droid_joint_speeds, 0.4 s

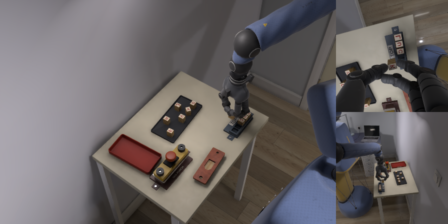R joints 120 39 -123 130 -65 8 -7, 590 -182 96, 2 2 -100, -100 -5 -2, 2, tips 0 -22 177, 15 20 179, -15 -14 154. Torso joints 566. Camera -121 514 1294, 55 -32 -77, -53 -85 -3

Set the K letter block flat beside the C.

[-0.01, 0.07, -0.02, 0.14, -0.01, -0.10, 0.14, 1.00, 0.000, 0.000, 0.000, 0.000, 0.000, 0.000, 0.000, 0.000, 0.000, 0.001]
